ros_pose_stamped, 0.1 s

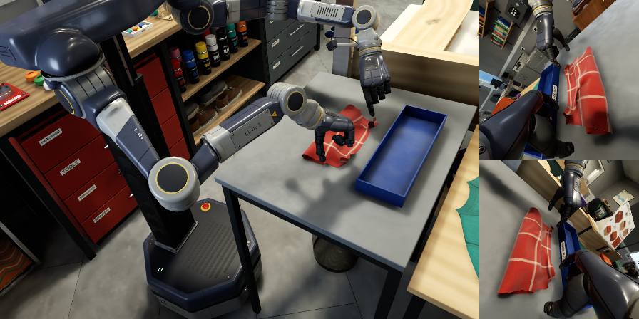R 562 73 58, 20 -6 -98, 57 82 7, 48, tips 15 4 125, 15 89 125, 6 44 74, -10 41 66, -21 39 59. L 596 298 59, 22 0 -98, -29 95 -6, 47, tips 15 -4 125, 15 -89 125, 6 -44 74, -10 -40 66, -21 -40 59. Base. Camera 735 -605 691, -43 60 -68, 87 47 -13
right_pose: {position: {x: 0.5619, y: 0.0731, z: 0.0580}, orientation: {x: 0.301, y: 0.948, z: 0.002, w: 0.105}}
right_gripper: {position: 0.0475}
right_thumb: {thumb_x: 0.0150, thumb_y: 0.0039, thumb_z: 0.1246}
right_index: {index_x: 0.0148, index_y: 0.0892, index_z: 0.1254}
right_middle: {middle_x: 0.0064, middle_y: 0.0436, middle_z: 0.0744}
right_ring: {ring_x: -0.0100, ring_y: 0.0407, ring_z: 0.0661}
right_little: {little_x: -0.0213, little_y: 0.0393, little_z: 0.0592}
left_pose: {position: {x: 0.5958, y: 0.2976, z: 0.0590}, orientation: {x: -0.149, y: 0.983, z: -0.016, w: 0.108}}
left_gripper: {position: 0.0472}
left_thumb: {thumb_x: 0.0150, thumb_y: -0.0044, thumb_z: 0.1247}
left_index: {index_x: 0.0151, index_y: -0.0893, index_z: 0.1253}
left_middle: {middle_x: 0.0061, middle_y: -0.0437, middle_z: 0.0741}
left_ring: {ring_x: -0.0099, ring_y: -0.0403, ring_z: 0.0658}
left_little: {little_x: -0.0213, little_y: -0.0397, little_z: 0.0591}
base: {forward: 0.0000, left: 0.0000, turn_left: 0.000}

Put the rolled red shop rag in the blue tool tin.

right_pose: {position: {x: 0.5492, y: 0.0763, z: 0.0571}, orientation: {x: 0.410, y: 0.909, z: 0.016, w: 0.073}}
right_gripper: {position: 0.0470}
right_thumb: {thumb_x: 0.0150, thumb_y: 0.0040, thumb_z: 0.1247}
right_index: {index_x: 0.0146, index_y: 0.0885, index_z: 0.1255}
right_middle: {middle_x: 0.0065, middle_y: 0.0436, middle_z: 0.0745}
right_ring: {ring_x: -0.0101, ring_y: 0.0407, ring_z: 0.0662}
right_little: {little_x: -0.0213, little_y: 0.0394, little_z: 0.0600}
left_pose: {position: {x: 0.5850, y: 0.2995, z: 0.0578}, orientation: {x: -0.259, y: 0.963, z: -0.026, w: 0.071}}
left_thumb: {thumb_x: 0.0152, thumb_y: -0.0048, thumb_z: 0.1248}
left_index: {index_x: 0.0151, index_y: -0.0896, index_z: 0.1259}
left_middle: {middle_x: 0.0061, middle_y: -0.0432, middle_z: 0.0748}
left_ring: {ring_x: -0.0100, ring_y: -0.0400, ring_z: 0.0654}
left_little: {little_x: -0.0214, little_y: -0.0387, little_z: 0.0600}
base: {forward: -0.0001, left: 0.0002, turn_left: 0.000}
